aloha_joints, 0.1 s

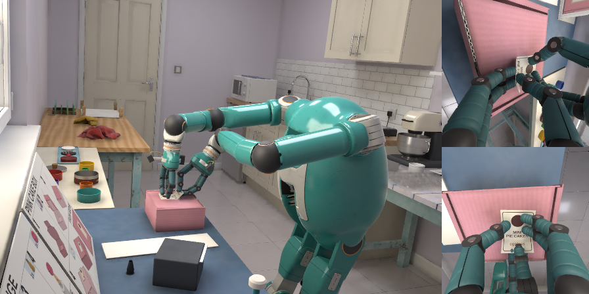R joints 84 28 -61 65 74 -92 141, 564 -56 93, 5 1 -100, 1 -100 -1, 17, tips 0 -16 145, 12 16 146, -12 18 146. L joints 84 18 -73 93 -142 95 85, 510 -60 99, 61 8 -79, 79 -10 60, 0, tips 0 9 145, 12 -6 147, -12 -5 146. Torso joints 480. Base. Camera 894 1283 560, -35 -91 -21, -94 34 9
[1.465, 0.306, -1.267, 1.623, -2.481, 1.662, 1.478, 0.00, 0.000, 0.009, 0.145, 0.012, -0.006, 0.147, -0.012, -0.005, 0.146, 1.470, 0.485, -1.060, 1.143, 1.293, -1.601, 2.466, 0.13, 0.000, -0.016, 0.145, 0.012, 0.016, 0.146, -0.012, 0.018, 0.146, 0.480, 0.000, 0.000, 0.000]

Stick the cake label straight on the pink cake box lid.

[1.470, 0.307, -1.264, 1.625, -2.480, 1.666, 1.478, 0.00, 0.000, 0.006, 0.144, 0.012, -0.004, 0.146, -0.012, -0.003, 0.146, 1.477, 0.486, -1.058, 1.137, 1.294, -1.607, 2.462, 0.13, 0.000, -0.017, 0.145, 0.012, 0.017, 0.146, -0.012, 0.018, 0.147, 0.479, 0.000, 0.000, 0.000]
